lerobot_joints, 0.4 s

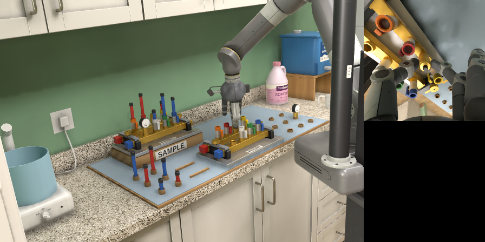R joints -12 19 20 113 -30 55 42, 505 226 992, 9 -4 -99, 96 -26 10, 20, tips 0 -22 174, 30 103 173, 0 22 177, -30 95 176. Torso joints 751. Camera -887 789 1502, 92 -23 -31, -27 -96 -9
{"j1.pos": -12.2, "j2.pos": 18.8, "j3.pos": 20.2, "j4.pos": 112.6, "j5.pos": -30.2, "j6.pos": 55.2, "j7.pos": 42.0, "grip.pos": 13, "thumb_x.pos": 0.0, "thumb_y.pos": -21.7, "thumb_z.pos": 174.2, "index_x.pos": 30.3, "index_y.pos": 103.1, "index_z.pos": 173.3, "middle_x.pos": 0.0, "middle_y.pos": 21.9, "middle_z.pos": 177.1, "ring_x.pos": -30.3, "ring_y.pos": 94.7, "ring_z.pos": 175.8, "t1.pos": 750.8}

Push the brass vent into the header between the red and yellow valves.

{"j1.pos": -12.2, "j2.pos": 18.5, "j3.pos": 20.2, "j4.pos": 112.6, "j5.pos": -30.3, "j6.pos": 55.3, "j7.pos": 42.1, "grip.pos": 10, "thumb_x.pos": 0.0, "thumb_y.pos": -21.9, "thumb_z.pos": 174.3, "index_x.pos": 30.3, "index_y.pos": 104.1, "index_z.pos": 173.3, "middle_x.pos": 0.0, "middle_y.pos": 22.0, "middle_z.pos": 177.3, "ring_x.pos": -30.3, "ring_y.pos": 94.8, "ring_z.pos": 175.7, "t1.pos": 751.7}
